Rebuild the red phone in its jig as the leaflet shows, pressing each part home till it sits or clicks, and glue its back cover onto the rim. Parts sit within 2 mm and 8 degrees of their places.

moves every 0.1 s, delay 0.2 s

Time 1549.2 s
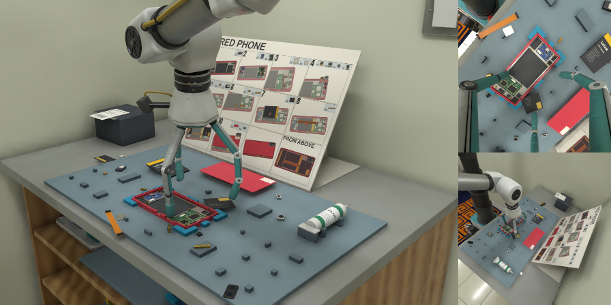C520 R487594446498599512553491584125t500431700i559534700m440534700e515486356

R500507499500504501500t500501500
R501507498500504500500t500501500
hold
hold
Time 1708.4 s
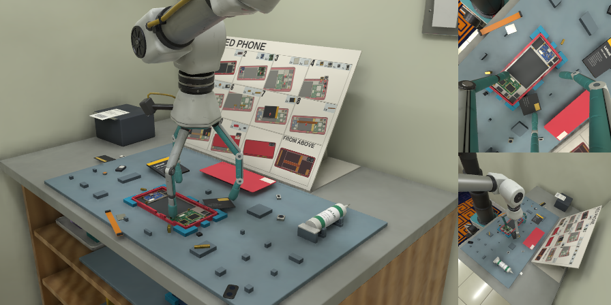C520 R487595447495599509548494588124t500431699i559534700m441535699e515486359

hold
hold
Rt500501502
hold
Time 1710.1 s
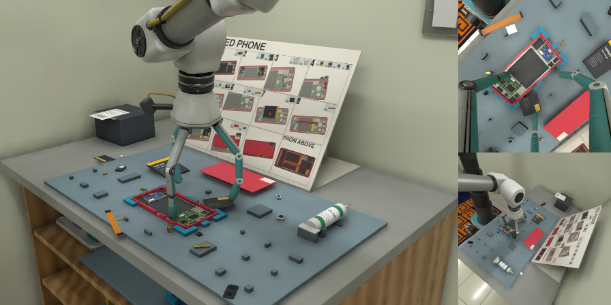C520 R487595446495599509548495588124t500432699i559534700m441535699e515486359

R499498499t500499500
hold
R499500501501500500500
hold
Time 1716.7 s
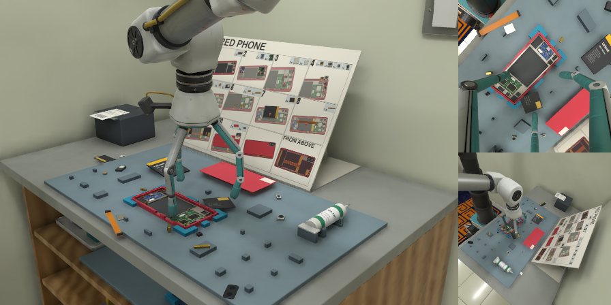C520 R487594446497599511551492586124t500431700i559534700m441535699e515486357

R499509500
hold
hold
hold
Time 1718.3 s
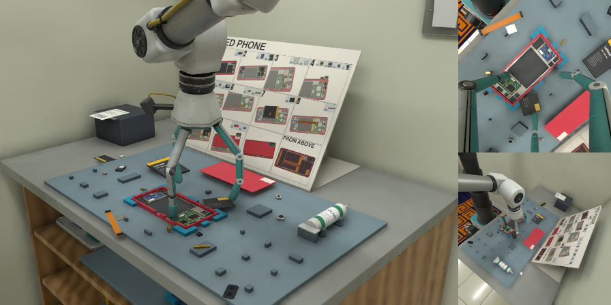C520 R487595446495599509547495588123t500432699i559534700m441535699e514486359

hold
hold
hold
hold
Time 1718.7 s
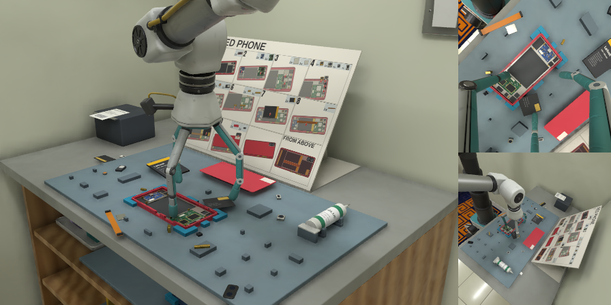C520 R487595446495599509547495588124t500432699i559534700m441535699e514486359

Rt500500502
hold
Rt500500501
R497508499
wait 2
R498507499
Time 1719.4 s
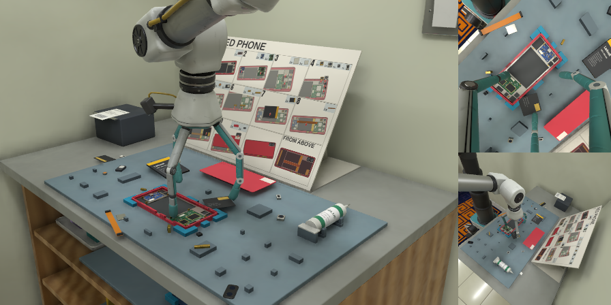C520 R487595447494599509547495588124t500432700i559534700m441535699e514485359

R499502498503503497500
R499497497503505497500
R499496497503505497500
hold
Rt500500499
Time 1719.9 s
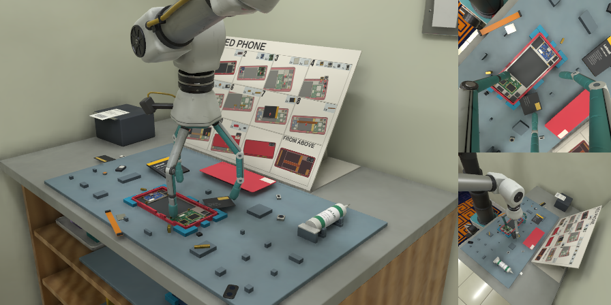C520 R487595446496599510550494586124t500432700i559534700m441535699e514486358

R499501500
R499505500e500499504
R499509500500500501500
R498509501500497501500
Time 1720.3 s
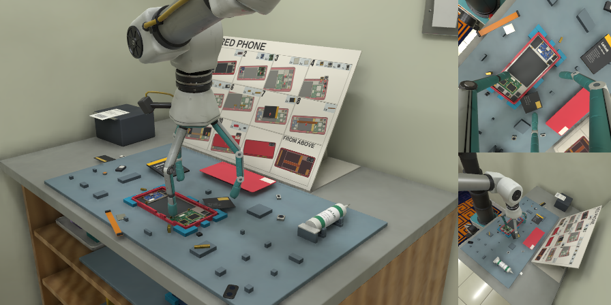C520 R487594446497599512551491585124t500432700i559534700m441535699e514486357

R496509501500495500500
hold
hold
Rt500501501
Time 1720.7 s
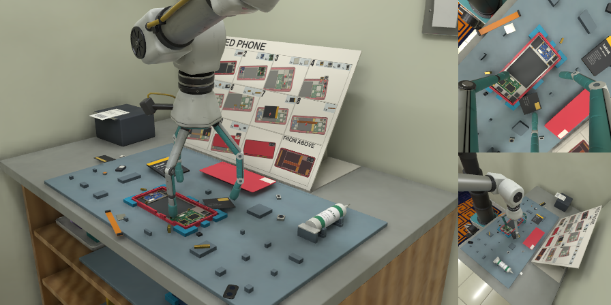C520 R487595447496599510548493587124t500431699i559534700m441535699e515485358

hold
R498507498502500499500
hold
Rt500501502
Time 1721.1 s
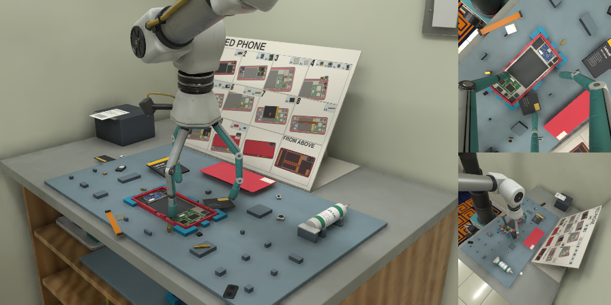C520 R487595447495599509547494588124t500431699i559534700m441535699e515485359

hold
Rt500501501
R498508499
hold
hold
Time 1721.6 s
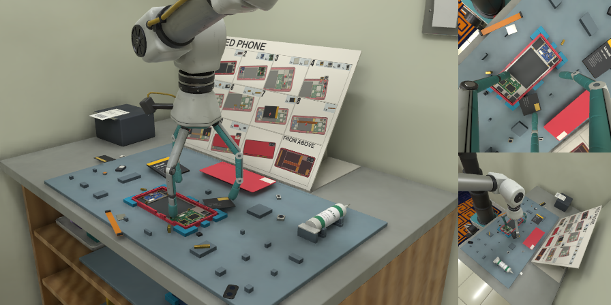C520 R487595447495599509547495588124t500432700i559534700m441535699e515485359

hold
hold
hold
hold
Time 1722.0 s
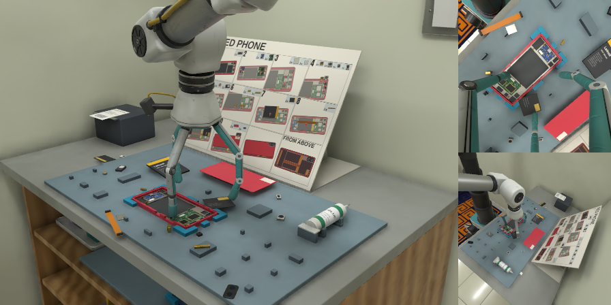C520 R487595447495599509547495588124t500432700i559534700m441535699e515485359

hold
R498507498
R499502498503503498500
R500497497503505497500
R500496497503505497500
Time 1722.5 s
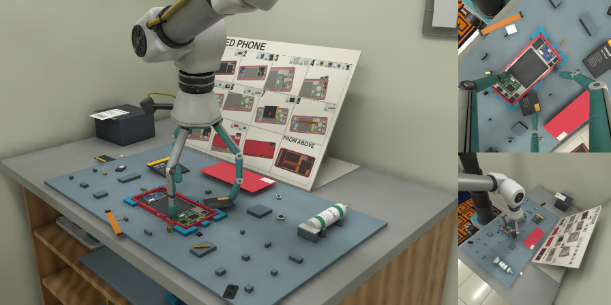C520 R487595447495599509547495588124t500432700i559534700m441535699e515485359

hold
hold
R499501500t500499500
R499505500500500500500t500499499
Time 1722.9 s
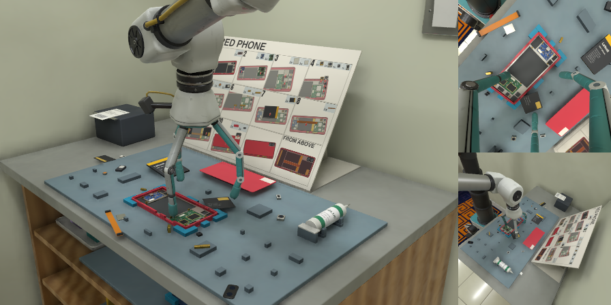C520 R487594446497599511551492586123t500432700i559534700m441535699e515485357

R499509500
R497509500500497501500
R496509501500495500500
hold
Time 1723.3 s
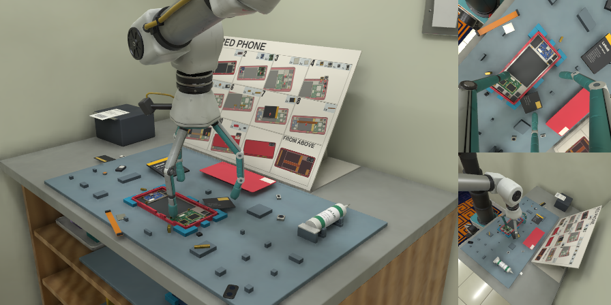C520 R487595446497599511551492585124t500432699i559534700m441535699e515486357

R497508500t500500501
hold
R498507498502500499500
hold
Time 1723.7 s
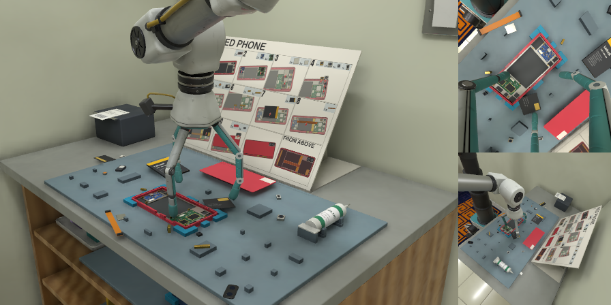C520 R487595447496599509548494588124t500431699i559534700m441535699e514485359

hold
R498507499t500500502
hold
hold
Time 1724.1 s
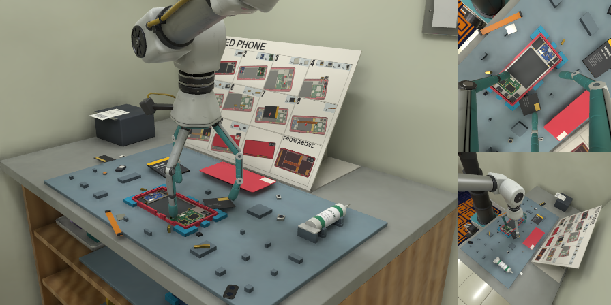C520 R487595447495599509547494588123t500432699i559534700m441535699e514485359

Rt500500501
hold
hold
hold
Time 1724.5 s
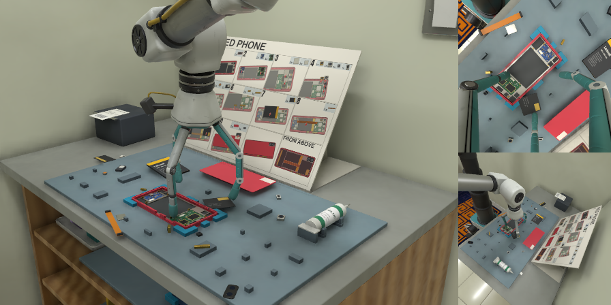C520 R487595447495599509547495588124t500432700i559534700m441535699e514485359

Rt500499500
hold
hold
hold
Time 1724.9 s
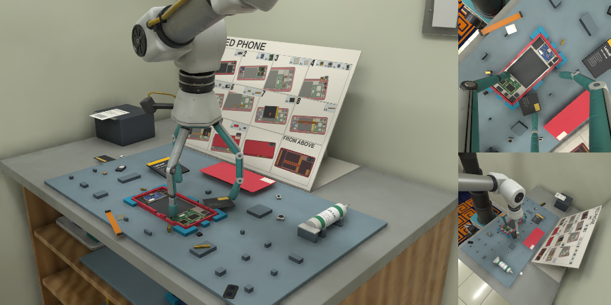C520 R487595447495599509547495588124t500432700i559534700m441535699e515485359

hold
hold
Rt500500501
Rt500501500
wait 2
Rt500500501
R498504498503501498500
R499499497503504498500
R500496497503505497500
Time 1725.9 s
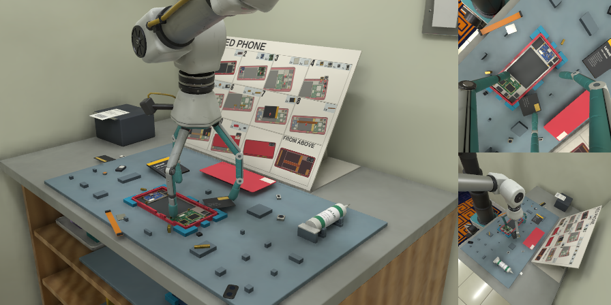C520 R487595447495599509547494588124t500432699i559534700m441535699e514485359

hold
hold
hold
R499502500
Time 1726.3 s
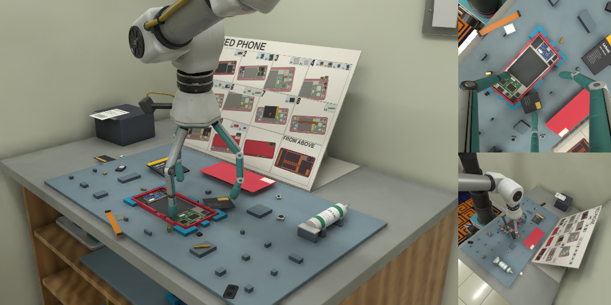C520 R487594446497599511551492586124t500432700i559534700m441535699e514486357

R499507500500500501500
R498510500500499501500
R497510501500496501500
R496509501500495500500
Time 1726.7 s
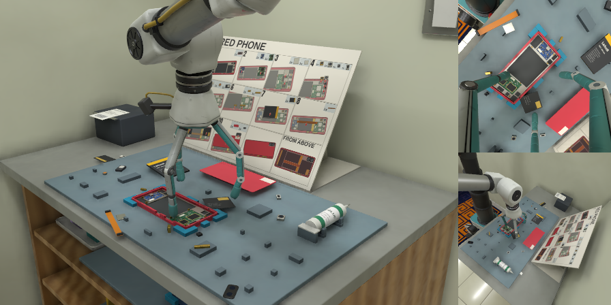C520 R487594446498599512551491586124t500432700i559534700m441535699e514486357

hold
R497508499
hold
hold
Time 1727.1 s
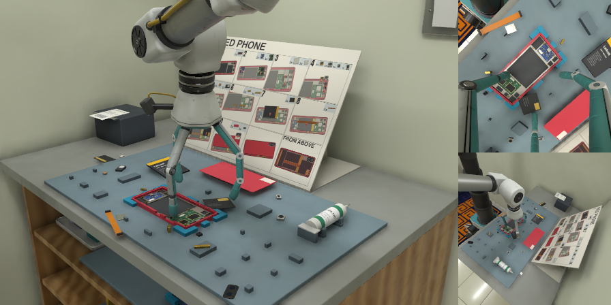C520 R487595447495599509547494588124t500431699i559534700m441535699e514486359

hold
hold
hold
hold
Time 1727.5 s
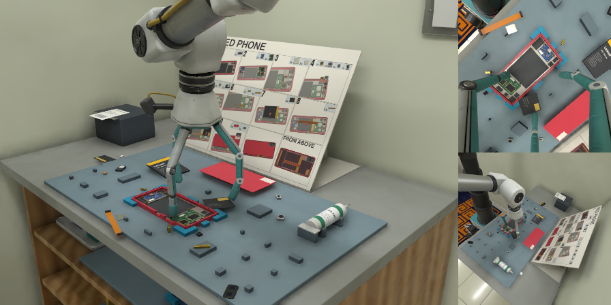C520 R487595447495599509547495588124t500432699i559534700m441535699e514486359

hold
hold
hold
Rt500499500
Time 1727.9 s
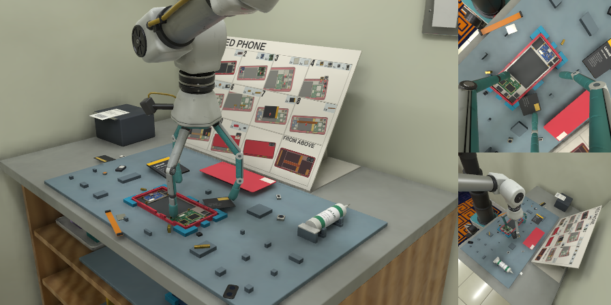C520 R487595447495599509547495588124t500432699i559534700m441535699e514486359

hold
hold
hold
Rt500499501
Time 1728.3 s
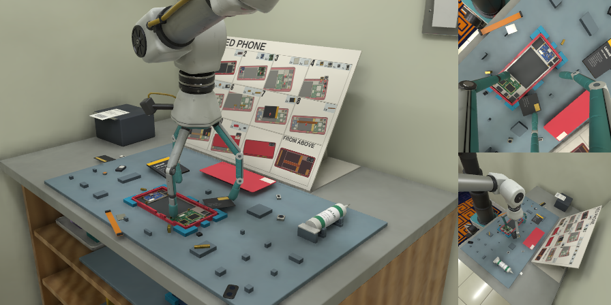C520 R487595447495599509547495588124t500432699i559534700m441535699e514486359

hold
R498504498503502498500
R499499497503504498500
R500496497503505497500e501498494
hold
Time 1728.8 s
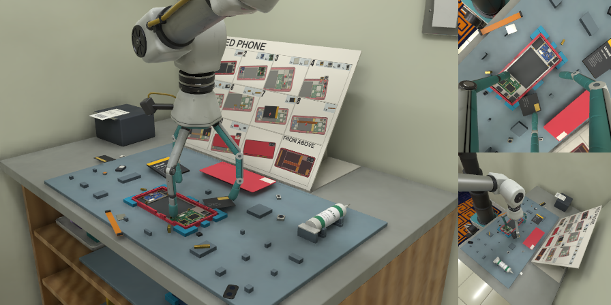C520 R487595447495599509547494588124t500432699i559534700m441535699e514486359

hold
Rt500501500
R498503499
R498507499500500501500
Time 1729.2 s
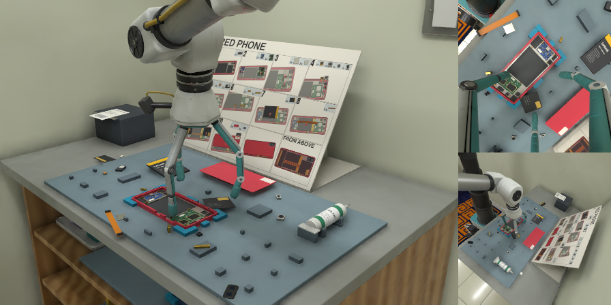C520 R487594446497599511551491586124t500431700i559534700m441535699e515485357

R498510500499499501500
R497510501500497501500
R496509501500496500500
hold
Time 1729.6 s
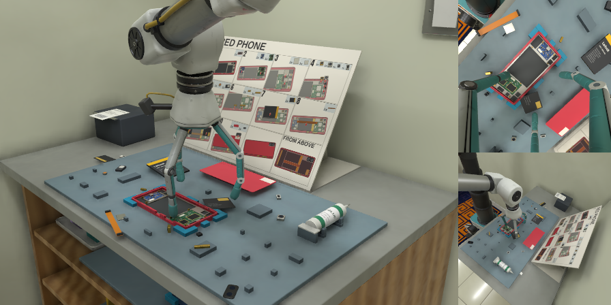C520 R487595446497599511551492586123t500432700i559534700m441535699e515485357

hold
hold
hold
hold
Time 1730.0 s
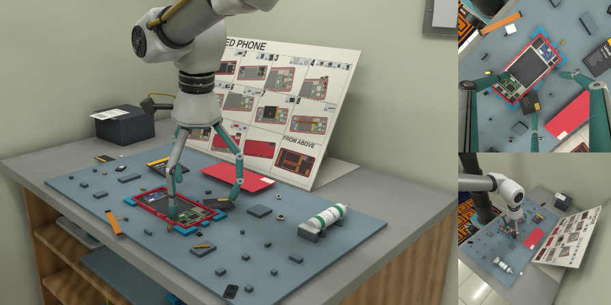C520 R487595447495599509548494588124t500432699i559534700m441535699e515485359

hold
hold
Rt500499501
hold
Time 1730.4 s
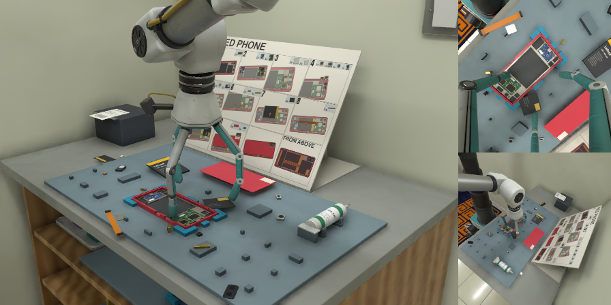C520 R487595446495599509548495588123t500432699i559534700m441535699e515485359

hold
hold
R498507499503500498500
hold
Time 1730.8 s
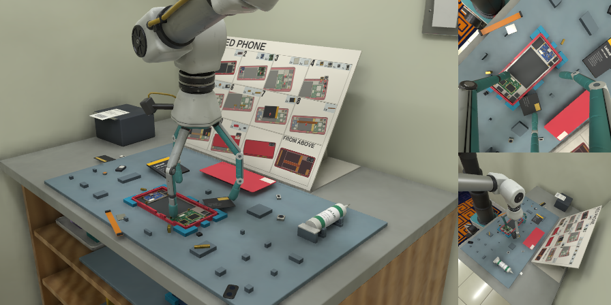C520 R487595446495599509548495588123t500432700i559534700m441535699e515485359

hold
hold
hold
hold
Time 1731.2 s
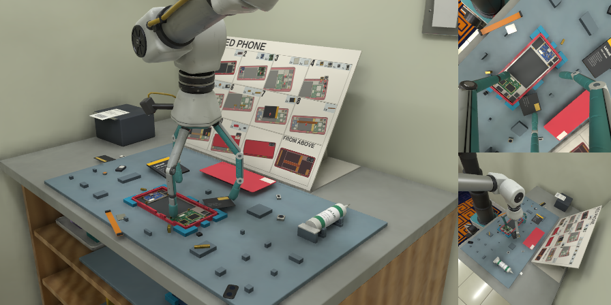C520 R487595447495599509548494588124t500432700i559534700m441535699e515485359

Rt500499500
hold
R499502498503502498500
R499497497503505498500
R500496497
R499497498502503498500
hold
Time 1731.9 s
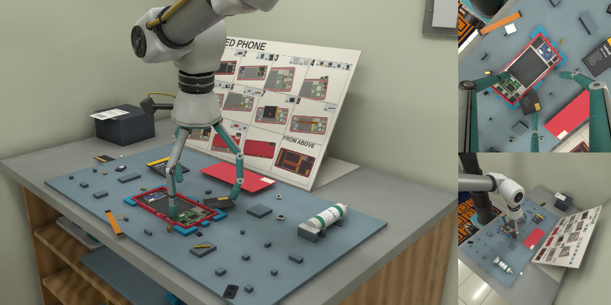C520 R487595446496599510549494587124t500432699i559534700m441535699e515485358

Rt500501500
R498505500
R498509500500500500500
R497510500500498501500
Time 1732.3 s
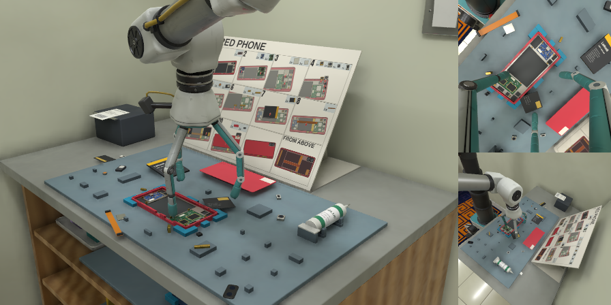C520 R487594446497599511551491585124t500431700i559534700m441535699e515485357

R497509501500496500500
R497509501501496500500
R497508500501497499500
hold
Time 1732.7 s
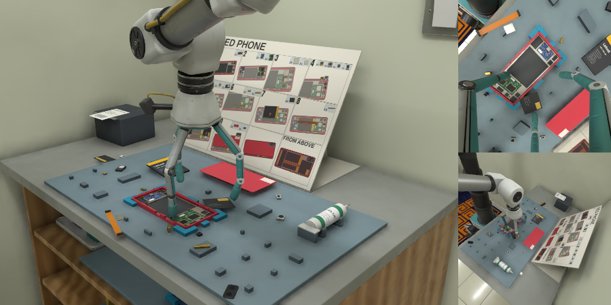C520 R487595446496599510550493586124t500432699i559534700m441535699e514486358

hold
hold
hold
Rt500500502
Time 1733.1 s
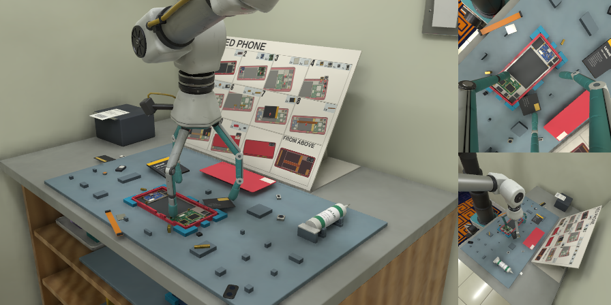C520 R487595447495599509547495588124t500431699i559534700m441535699e514485359

hold
hold
hold
hold
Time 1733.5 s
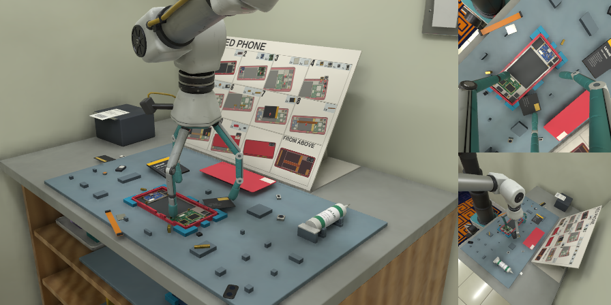C520 R487595447495599509547495588124t500432700i559534700m441535699e514485359

hold
hold
hold
Rt500501500
